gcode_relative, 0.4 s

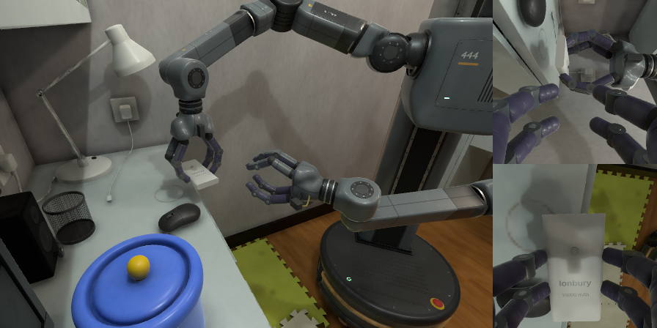R 448 -712 842, 1 0 -100, -83 56 -1, 61, tips 22 -40 175, 22 41 175, -22 40 175, -22 -40 175. L 438 -534 864, -14 -99 -3, 0 -3 100, 38, tips 22 29 176, 22 -28 176, -22 -28 176, -22 28 176. Camera 1003 -376 1218, -83 -27 -49, -32 95 2

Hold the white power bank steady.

T1 G91 G1 X-14.4 Y45.0 Z21.8 A-0.2 B-0.1 C15.6 S46.0
T2 G91 G1 X0.1 Y0.0 Z0.0 A0.0 B0.0 C0.0 S38.2
